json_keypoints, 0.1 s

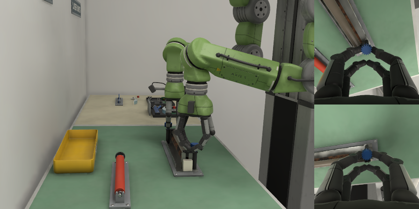R 274 -140 82, 0 0 -100, -20 -98 0, 18, tips 19 -16 147, 18 18 146, -18 6 143, -18 -6 143. L 276 117 83, 0 0 -100, -84 55 -1, 19, tips 18 16 147, 18 -18 147, -18 -7 144, -18 7 144. Base. Camera 544 993 377, -18 -96 -19, -98 18 2
{"right": {"points": [274.1, -140.1, 202.4, 277.9, -121.1, 82.4, 270.4, -158.5, 82.3], "thumb": [18.8, -16.0, 146.7], "index": [18.4, 18.2, 146.3], "middle": [-18.4, 5.5, 143.2], "ring": [-18.4, -5.6, 143.2]}, "left": {"points": [275.2, 117.7, 202.7, 259.6, 128.0, 82.6, 292.0, 106.7, 82.8], "thumb": [18.0, 16.4, 147.2], "index": [18.4, -18.3, 147.2], "middle": [-18.4, -7.1, 143.7], "ring": [-18.4, 7.0, 143.7]}, "base": [0.0, 0.0, 0.000]}

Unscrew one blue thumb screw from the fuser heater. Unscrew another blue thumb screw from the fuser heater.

{"right": {"points": [274.2, -148.9, 202.2, 270.5, -138.2, 82.2, 278.0, -161.1, 82.3], "thumb": [18.8, -12.0, 145.7], "index": [18.4, 13.2, 145.3], "middle": [-18.4, 2.5, 142.1], "ring": [-18.4, -2.6, 142.2]}, "left": {"points": [266.4, 119.9, 202.5, 253.8, 120.6, 82.5, 278.2, 118.7, 82.4], "thumb": [18.0, 14.4, 146.2], "index": [18.4, -14.3, 146.2], "middle": [-18.4, -5.3, 143.3], "ring": [-18.4, 5.3, 143.3]}, "base": [-0.1, 0.0, 0.000]}
